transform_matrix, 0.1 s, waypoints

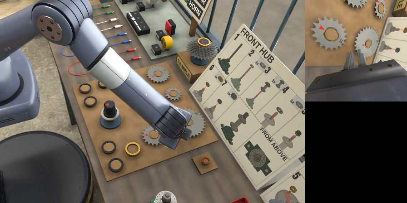R 548 -335 37, 41 30 -86, 69 52 50, 13. Base. Camera 213 -766 828, 30 56 -77, 92 -40 7
matrix: -0.597 0.692 0.406 0.548 0.802 0.516 0.300 -0.335 -0.002 0.505 -0.863 0.037; gripper: 0.013
base: 0.000 0.000 0.000

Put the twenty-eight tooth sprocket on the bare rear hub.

matrix: -0.600 0.691 0.404 0.554 0.800 0.521 0.298 -0.331 -0.005 0.502 -0.865 0.024
